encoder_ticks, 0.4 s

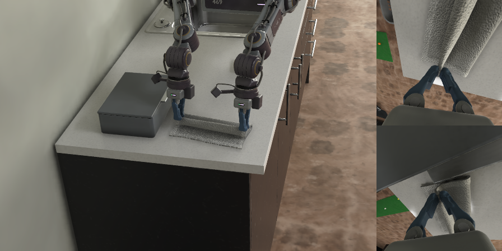R joints 101 -16 15 35 27 -54 89, 564 -80 45, 16 -1 -99, -98 9 -16, 3. L joints 104 -11 -1 41 -5 -51 -80, 582 121 46, 20 -2 -98, -98 9 -20, 2. Torso joints 525. Base. Camera 2042 477 1032, -79 -28 -54, -30 95 -6
3197,1870,2222,2442,2355,1430,3061,3,3230,1917,2032,2515,1995,1469,1139,2,525,0,0,2048

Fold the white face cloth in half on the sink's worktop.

3126,1857,2175,2350,2323,1409,3079,0,3170,1918,2023,2445,2002,1466,1136,1,525,0,0,2048
